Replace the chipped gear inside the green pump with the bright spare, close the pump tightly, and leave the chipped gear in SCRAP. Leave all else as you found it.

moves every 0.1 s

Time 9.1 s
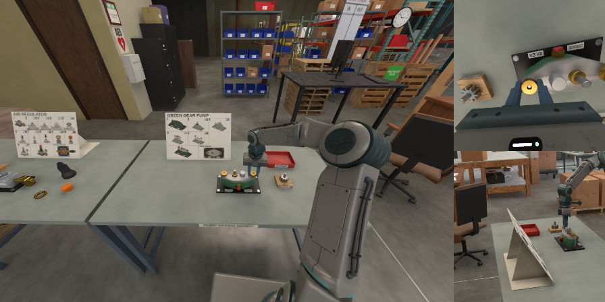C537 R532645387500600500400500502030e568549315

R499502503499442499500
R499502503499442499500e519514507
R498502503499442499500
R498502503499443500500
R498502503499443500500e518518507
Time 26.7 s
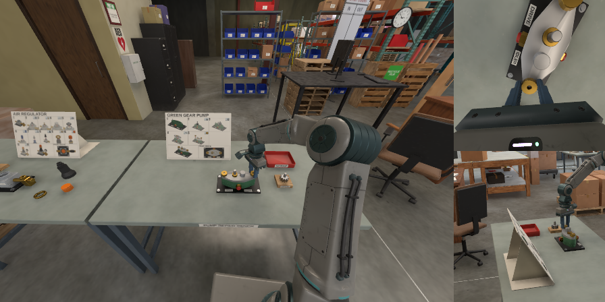C537 R532644387500600500447500585030e558544313

R500501501499443500500
R500501502498443499500e518509505
R500501502498443499500
R500501502498443499500
R500501502499443499500e519511506
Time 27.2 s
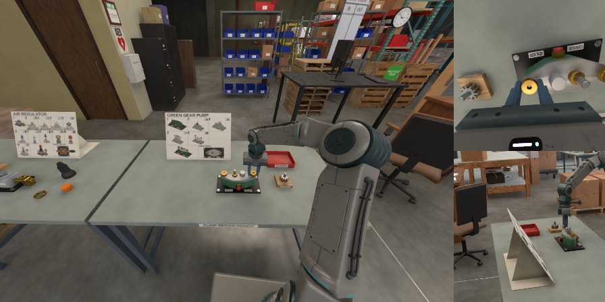C537 R532644387500600500400500500030e567548314

R499501502499443499500
R499501502499443499500
R499501502499443499500e518515507
R499502502499443499500
R498502502499442500500
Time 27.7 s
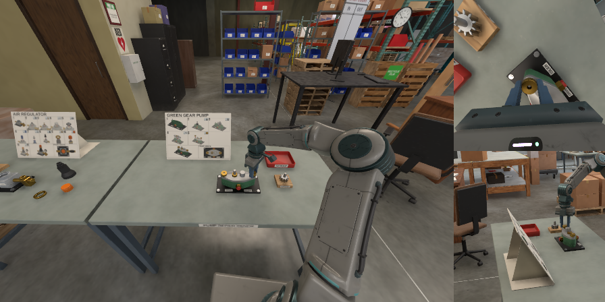C537 R533644387500600500447500415030e577555317

R497502502499442500500e518518507
R497502502499443500500
R497502502499443500500
R497502502498443500500e516520509
R497502502498443500500
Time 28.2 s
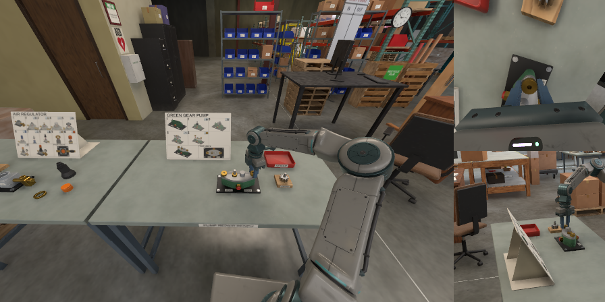C537 R533644387501600500545500411030e585563320

R497502502498443500500e515521508
R497502502499443500500
R497502502498446500500e511520508
R497502502499465500500
hold
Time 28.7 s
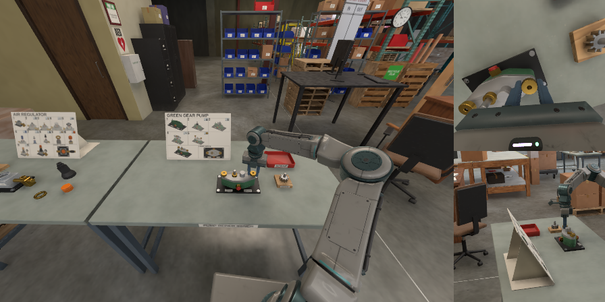C537 R533644387500600500596500470030e591572323

R497502502500497500500
hold
hold
R499500501500500500500
hold
hold
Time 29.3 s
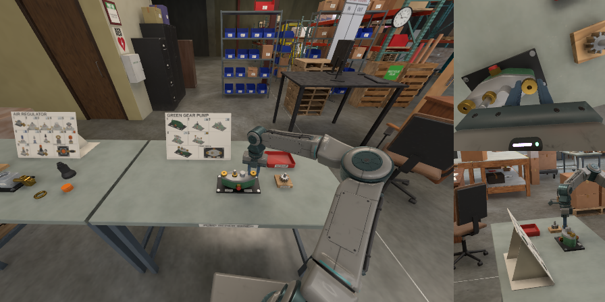C537 R533644387500600500596500471030e592572322

hold
R500500500
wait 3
R499500500500500500511
R498501501500501500500
R497502502500505500500
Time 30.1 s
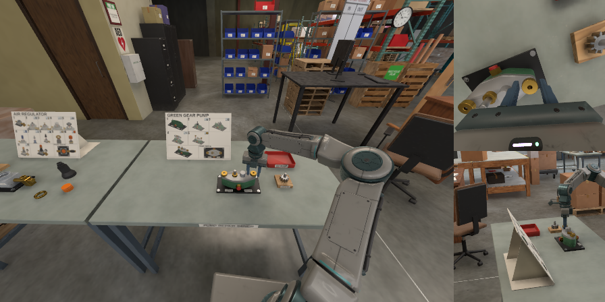C537 R533644387500600500596500471041e592572322

R499501501501522500500
R500500500501541500500
R500499499501551501500e490484495
R500500500502553501500
R501500500502553500500
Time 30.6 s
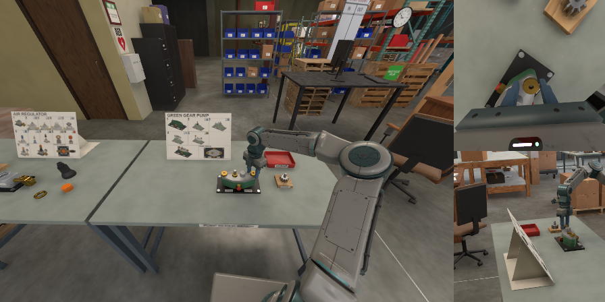C537 R532645387500600500555500417041e587565320

R500499500501553500500e486484495
R500499500501553501500
R501500500501553501500
R500499499501553500500e485486495
R499499500501553500500
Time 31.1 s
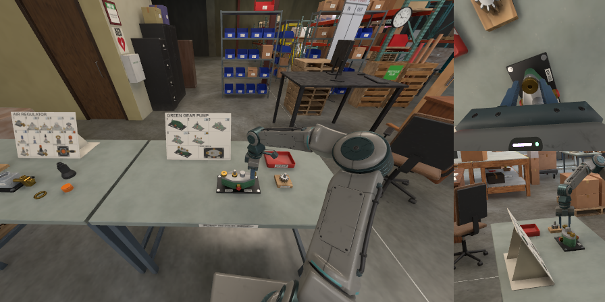C537 R532644387500600500463500407041e579557318

R501500500501553500500
R501499499502553500500
R500499500502553500500e484488495
R500499500501553501500
R501500500501553501500
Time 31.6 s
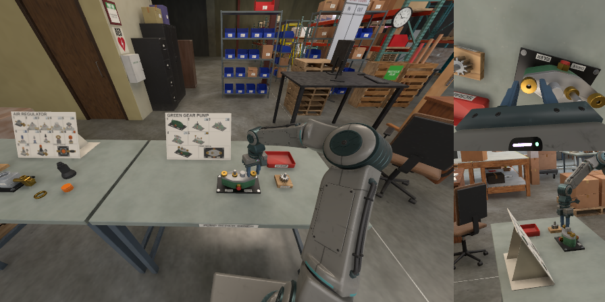C537 R532645387500600500402500478041e570550315

R500500500501553500500
R500500499501553500500e484492496
R500499500502553500500
R500499499502553500500
R499499499501553501500
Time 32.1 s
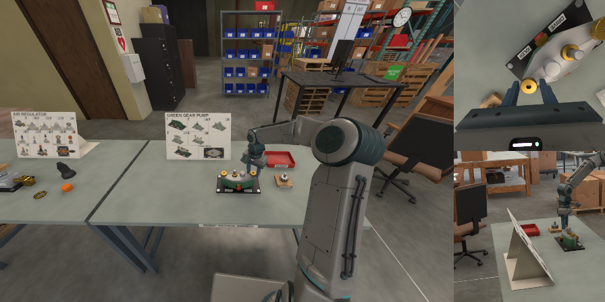C537 R532644387500600500426500567041e561546313

R500500500501553501500e487495498
R501500500501550500483
R500500500501533500500
R499499500501510500500
R499500501500480500500
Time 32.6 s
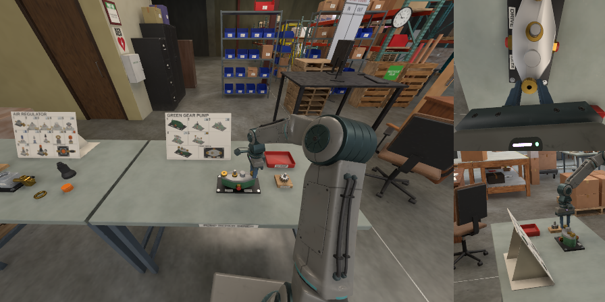C537 R532645387500600500484500599030e555544312

R499500501499457500500e514505502
R499500501499445500492
R499500501499442500500
R499500501498442500500e519508504
R499500501498442499500
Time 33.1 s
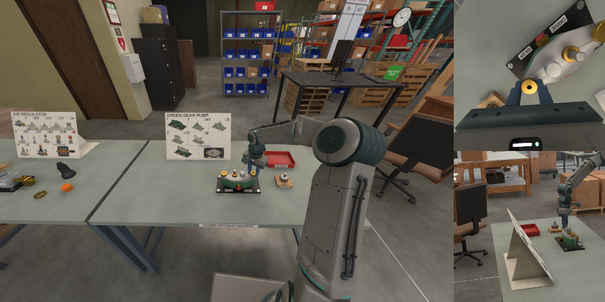C537 R532644387500600500413499550030e563546313

R499500501498442499500
R499501501498442499500e519512506
R499501501499443499500
R499501501499443499500e520513506
R499501502499442499500
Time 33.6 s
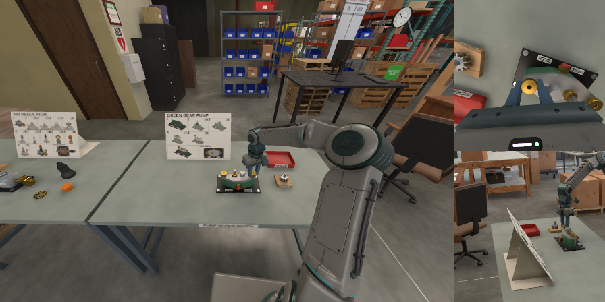C537 R532644387500600500412500453030e573552316

R499501502499442499500
R499501502499442499500e519517507
R499501502499442500500
R498501502499443500500
R498501502499443500500e517519507
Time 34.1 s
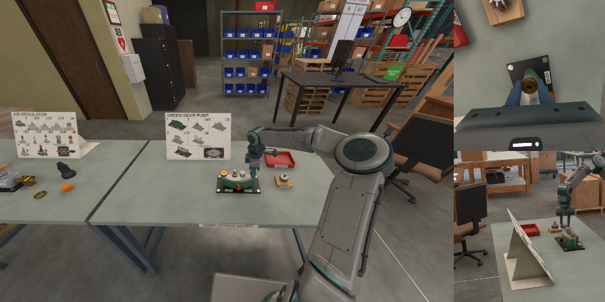C537 R533644387500600500494500400030e582559318

R498501502498442500500
R498501502498442500500
R498501502498442500500e515521508
R498501502498442500500
R498501503498443500500
